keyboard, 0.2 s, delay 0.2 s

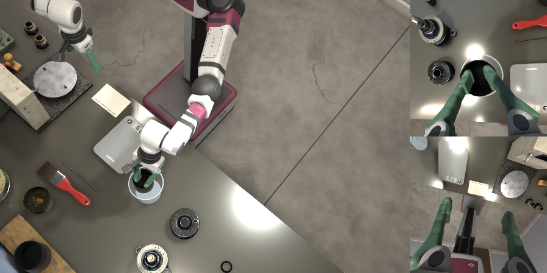R -304 1072 683, 0 100 0, -76 0 65, 100. L -127 1254 361, -21 91 -36, -87 0 49, 21. Camera 2321, 5 92 38, 100 -5 0

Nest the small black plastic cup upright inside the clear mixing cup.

L> f17 s1 i1 l1 z3
